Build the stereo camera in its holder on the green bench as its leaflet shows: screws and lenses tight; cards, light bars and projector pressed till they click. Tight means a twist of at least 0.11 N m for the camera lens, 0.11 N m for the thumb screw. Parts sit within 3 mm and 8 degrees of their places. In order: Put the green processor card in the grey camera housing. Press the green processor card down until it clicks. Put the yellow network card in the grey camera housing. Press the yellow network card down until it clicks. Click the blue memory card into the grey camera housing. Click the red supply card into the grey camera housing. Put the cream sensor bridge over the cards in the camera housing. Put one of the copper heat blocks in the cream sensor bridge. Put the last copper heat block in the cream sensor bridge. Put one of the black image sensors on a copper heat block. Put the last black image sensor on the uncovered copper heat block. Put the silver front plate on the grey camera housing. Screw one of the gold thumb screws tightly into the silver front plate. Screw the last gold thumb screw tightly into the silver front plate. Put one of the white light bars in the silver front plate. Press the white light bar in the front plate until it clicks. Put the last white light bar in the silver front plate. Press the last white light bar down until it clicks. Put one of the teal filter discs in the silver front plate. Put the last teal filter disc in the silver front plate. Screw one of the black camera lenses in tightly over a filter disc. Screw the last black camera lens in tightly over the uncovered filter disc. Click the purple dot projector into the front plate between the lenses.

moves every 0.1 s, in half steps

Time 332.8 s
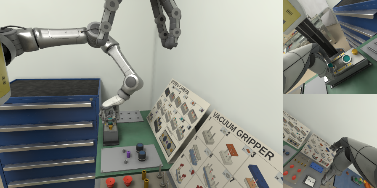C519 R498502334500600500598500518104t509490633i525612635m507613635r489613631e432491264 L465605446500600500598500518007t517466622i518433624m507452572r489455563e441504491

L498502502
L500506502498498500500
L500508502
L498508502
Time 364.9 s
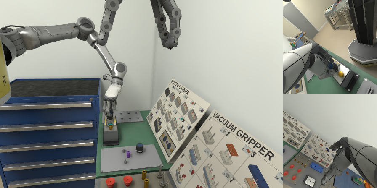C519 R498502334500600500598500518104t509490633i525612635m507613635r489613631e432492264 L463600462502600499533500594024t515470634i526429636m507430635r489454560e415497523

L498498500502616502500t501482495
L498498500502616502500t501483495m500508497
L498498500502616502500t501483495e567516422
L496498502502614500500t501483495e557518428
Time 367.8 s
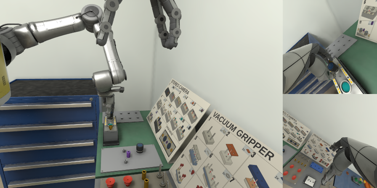C519 R498502334500600500598500518104t509490633i525612635m507613635r489613631e432492264 L463600462500600500504500400040t514478634i526421636m507422635r489456568e439485484

L498498500498496500500
L498498502498474500500
L498498502500448498500
L498498502500418500500
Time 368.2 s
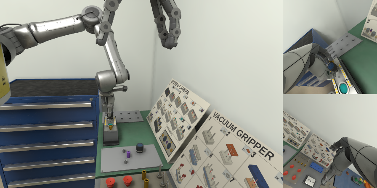C519 R497502334500600500598500518104t509490633i525612635m507613635r489613631e432492264 L463600462500600500523500403040t514477634i526422635m507421635r489457571e439487485

L498496500500396500500
L498496502498386500500e499542530
L496496502498386500500
L496496504498386500500
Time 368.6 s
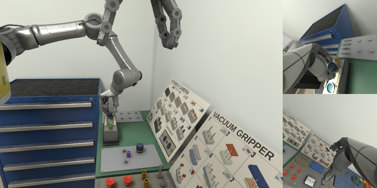C519 R498503334500600500598500518104t509490633i525612635m507613635r489613631e432491264 L463599462500600501586500448040t514477634i526422635m507421635r489457571e439495492

L496500504498386500500
L498500504498384500500e468530565
L498500502498384498500
L498498502498384498500
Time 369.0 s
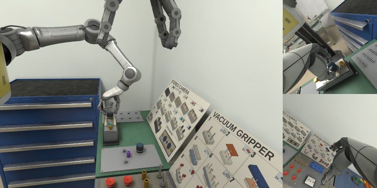C519 R498502334500600500598500518104t509490633i525612635m507613635r489613631e432491264 L463599462500600501598500519040t514477634i526422635m507421635r489457571e432500505

L496498502496384498500
L496498504496384498500e431502579
L496498504498384498500
L496498502498384498500
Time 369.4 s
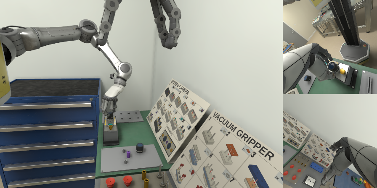C519 R497502334500600500598500518104t509490633i525612635m507613635r489613631e432491264 L463599462500600501541499591040t514477634i526422635m507421635r489457571e418500521

L496498500496384498500
L496498500496384498500
L496498500498384498500
L496498500500384498500
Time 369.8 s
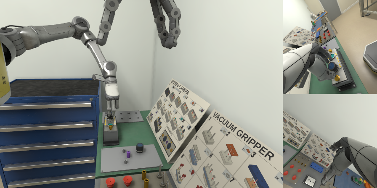C519 R497502334500600500598500518104t509490633i525612635m507613635r489613631e432492264 L463599462499600500458499591040t514477634i526422635m507421635r489457571e405495530

L496496498500386496500e505452480
L498494496498386496500e513480484
L498498498500384498500e514528501
L494502502502384500500e522576505
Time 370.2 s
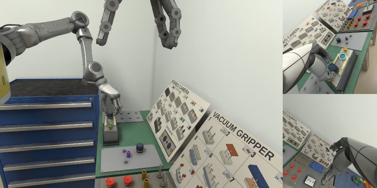C519 R498502334500600500598500518104t509490633i525612635m507613635r489613631e432492264 L464599461500600498404501528040t514478634i526422635m507421635r489457571e406491528

L490504504504384500500
L492504504504384500500
L494504498504390500500
L496502496504408500500e574520435
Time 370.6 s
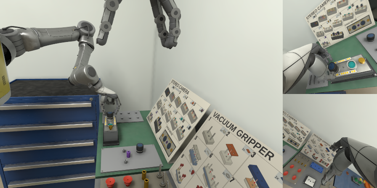C519 R498502334500600500598500518104t509490633i525612635m507613635r489613631e432492264 L463600462500600498415499447040t514477634i526422635m507421635r489457571e418503522

L496500496506430500500t500498500i500501500m500502500
L496496498504460500500t501495500i500504500m500505500
Lt501495500m500505500
L496498502502498500500t501495500i500504500m500505500
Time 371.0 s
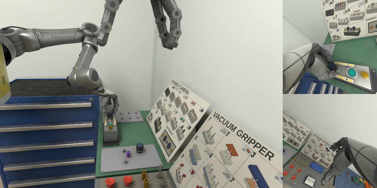C519 R498503334500600500598500518104t509490633i525612635m507613635r489613631e432492264 L463600461501600499437500422034t514474634i526424635m507425635r489457571e425504515

Lt501496500i500504500m500505500
Lt501496500i500504500m500505500
Lt500501500i500504500m500501500
Lt500495499i500501500m500503499
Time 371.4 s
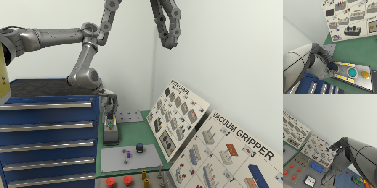C519 R498502334500600500598500518104t509490633i525612635m507613635r489613631e432492264 L463600462500600500437500422027t515472634i526428635m507429636r489457571e425504515

Lt501484496i499506499m500508497r500499498
Lt503473492i498510497m499513495r500500497
L498498502500504500500t503471490i498513496m499514494r500500497
L498498502500526500500t503471490i498514496m499515494r500500497
L500498502500554500500t502475491i498512496m500513494r500500497e467488535
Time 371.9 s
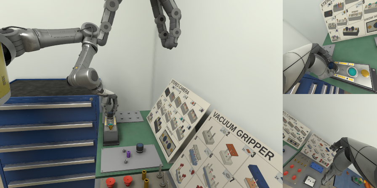C519 R498503334500600500598500518104t509490633i525612635m507613635r489613631e432492264 L463600462500600500431500427023t515469634i526429635m506430635r489456567e424504516

L498498502500586500500t502473490i498513496m500514494r500500497
L498498502498608500500t503471490m500515494r500499497e420484567
L498498502498618498500t503471490r500499497e414476563
L496498502498620498500t502471490m500514494r500499497
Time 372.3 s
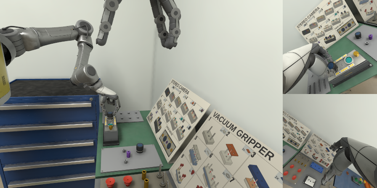C519 R497502334500600500598500518104t509490633i525612635m507613635r489613631e432492264 L463600462500600500400500491023t515470634i525430635m506431635r489456563e410500528

L496498502498620500500t502471489e432484543
L498498502498620500500t502471490r500499498
L498498502498620498500t502471490i498513496
L498498500498620498500t502471490r500498499
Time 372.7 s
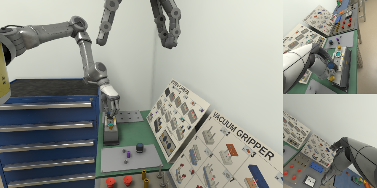C519 R497502334500600500598500518104t509490633i525612635m507613635r489613631e432492264 L463600462500600501430500571023t515469634i526429635m506430635r489454560e403494532

L498498500498620500500t502472490e560476452
L500496498498620500500t502471490e561516460
L498496500500620502500t502471490e557552470
L496498502502620502500t502471489e563560464
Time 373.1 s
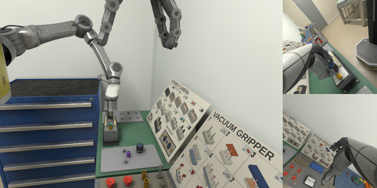C519 R498503334500600500598500518104t509490633i525612635m507613635r489613631e432492264 L463600462502600499510501600023t515469634i525430635m506430635r489453560e413495524

L496498502504620502500t502471490
L498498500502620502500t501472490
L498498500502620502500t501472490m500515494
L498498500502618500500t501472490e571500409
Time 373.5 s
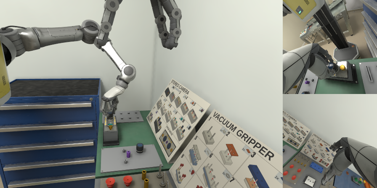C519 R498503334500600500598500518104t509490633i525612635m507613635r489613631e432492264 L463600462501600499576500565023t515469634i525429635m506430635r489453560e428501511

L498498500502618500500t501472490
L496498500504620500500t501472490
L496498502504620500500t501472490
L498498502504616500500t501472490e531474429
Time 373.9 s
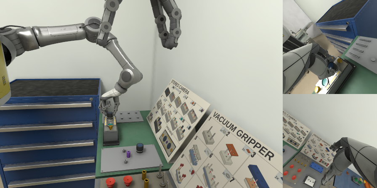C519 R498503334500600500598500518104t509490633i525612635m507613635r489613631e432492264 L463600462501600499599499483023t515469634i525429635m506430635r489453560e437497496

L498498502502598500500t501471490
L498498502502576500500t501472490
L498498502502554500500t501472490
L498498502502542500500t501472490
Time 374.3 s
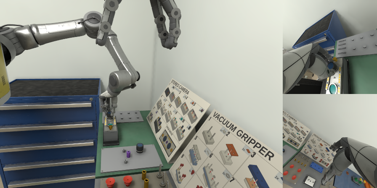C519 R497502334500600500598500518104t509490633i525612635m507613635r489613631e432492264 L463600462500600500564500423023t515469634i525430635m506430635r489453560e440492488

L498498502500544500500t500472490e503482480
L496498502500554500500t500472490
L498498502500560498500t500472490
L498498504500558500500t500472490
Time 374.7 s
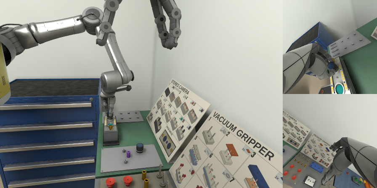C519 R498502334500600500598500518104t509490633i525612635m507613635r489613631e432492264 L463600461500600500536500407023t515469634i525429635m506431635r489453560e440487484

L498498504500550500500t500472490
L498498502502538500500t500471490
L498498502502520498500t500472490i499514496m501513495
L498498502500508498500t500472490
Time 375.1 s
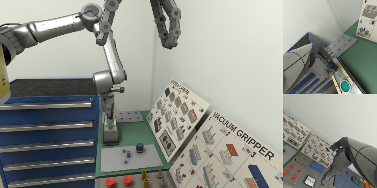C519 R497502334500600500598500518104t509490633i525612635m507613635r489613631e432492264 L462600461500600500504500400022t515469634i525429635m505432635r489453560e439484483

Lt499472490
Lt499472490
Lt499472490
Lt499472490
Lt499472490
Lt499472490
Lt499478493i499511497m500509496
Lt499493498i500504499m500503499
Lt500501500i500499500m500499500
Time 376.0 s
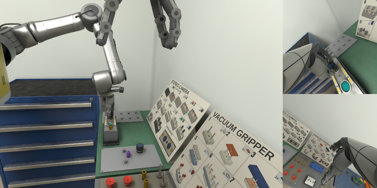C519 R498502334500600500598500518104t509490633i525612635m507613635r489613631e432492264 L462600461500600500504500400024t515470634i526429635m505432635r489453560e439484483

hold
Li500499500m501499500
Lt500500499i500499500m500499500
Lt500502500i500497500m500497500
Lt499505500i500494500m500492500r500502503
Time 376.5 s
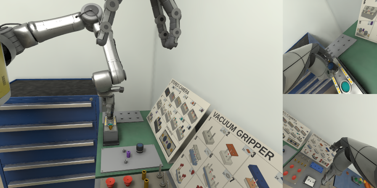C519 R498502334500600500598500518104t509490633i525612635m507613635r489613631e432492264 L463600462500600500503500400030t515473634i526426635m505428636r489453560e439484483

Lt499507500i500493500m501489499r500503507
Lt499505500m501493500r500503507
Lt500502500i500498500m501498500r500501506
Lr500500504
